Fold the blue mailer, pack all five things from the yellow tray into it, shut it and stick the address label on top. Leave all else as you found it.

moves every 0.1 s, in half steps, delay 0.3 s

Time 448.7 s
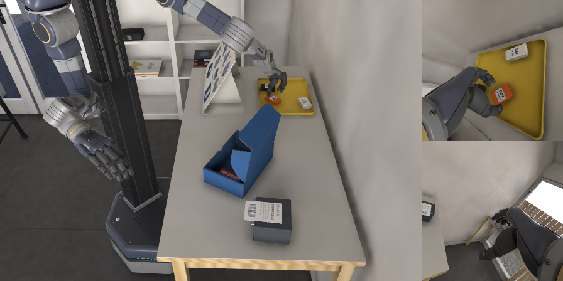C540 R433663415542581460560442445088t515495625i521598626m504598625r488599622l472599605e382676512 L563726598487599506422493438057t515489624i523417625m506417625r490460566l479461559e516624531

L498520502
hold
hold
hold
Lt500495500i500505500m500505500
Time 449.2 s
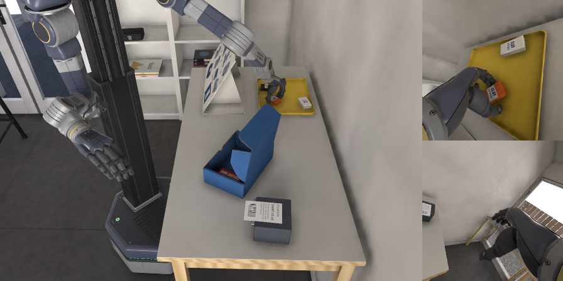C540 R434663415542581460560442445088t515495625i521598626m504598625r488599622l472599605e382676512 L563735597488599503423493436057t515489624i523417625m506417625r490460566l479461559e517629534

hold
Lt500495500i500505500m500505500
Lt500496500i500505500m500505500
Lt500496500i500505500m500505500
Lt500496500i500505500m500505500
Lt500496500i500505500m500505500
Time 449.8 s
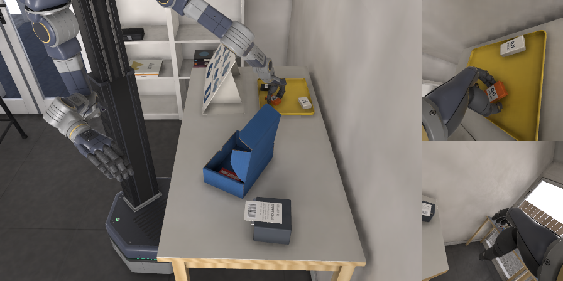C540 R434663415542581460560442445088t515495625i521598626m504598625r488599622l472599605e382676512 L563735597488599504423493436046t515484624i523423625m506423625r490460566l479461559e517629534

Lt500496500i500505500m500505500
Lt500498500i500501500m500501500
Lt500491499i500503499m500503499r500500498l500499499
Lt501484497i499506498m500506498r500500497l500500497
Lt501482496i499508498m500507497r500500497
Lt501482496i499510498m500509497r500500497l501500497
Lr500500497
Lr500500497l501499498
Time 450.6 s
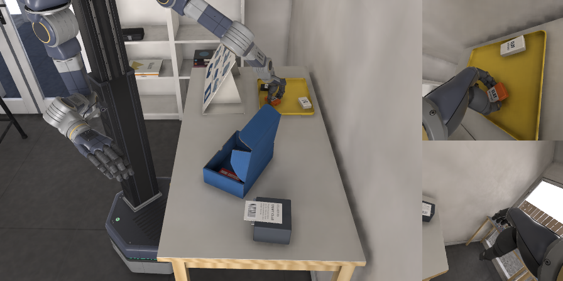C540 R434663415542581460560442445088t515495625i521598626m504598625r488599622l472599605e382676512 L563735597488599504423493436036t515480625i524429625m506428625r490460565l479461558e517629534

Lr500500497l500500498
hold
L498482500r500499497l500500498
L500454500500502500500e499472482
L502424498500504500500e497458471
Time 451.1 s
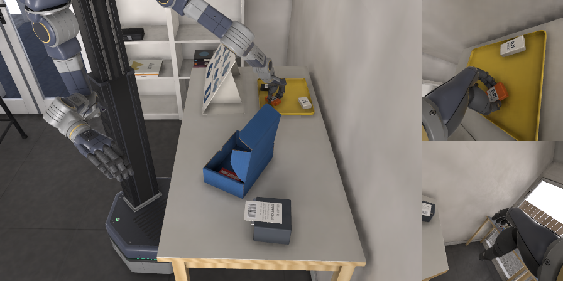C540 R434663415542581460560442445088t515495625i521598626m504598625r488599622l472599605e382676512 L563735597488599504423493436035t515479624i524429625m507429625r490460560l479460554e517629534

L503404496500506500500t502482496r499499498l500499499e495446467
L501400492500510500500e491444466
L499410484500514500500e485452467
L493430470500520500500r500498499l500499499e473466463
L484456451500526500500
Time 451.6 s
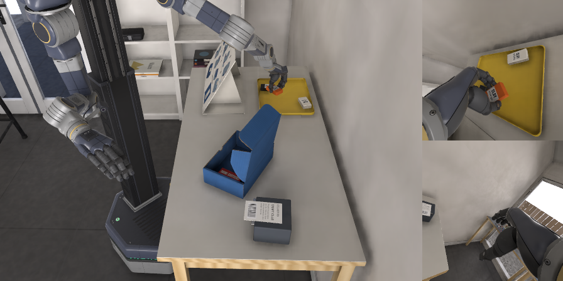C540 R434663415542581460560442445088t515495625i521598626m504598625r488599622l472599605e382676512 L564718597488599504421493439035t515479624i524429625m507429625r490459557l479460552e515622528

L476476435500530500500
L469488426500534500500
L468492422498536500500
L468494424498536502500e429514464
L467496426500536502500e430510470
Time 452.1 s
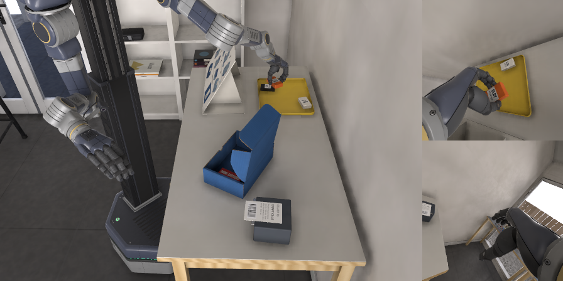C540 R434663415542581460560442445088t515495625i521598626m504598625r488599622l472599605e382676512 L561704584490599507409493459035t515479624i524429625m507429625r490457556l478459551e505616517

L463498427500536500500e425514476
L457502430498536500500e422518481
L450506435498536500500e421520487
L445508440500536500500e418522493
L442510442500536500500e417520497
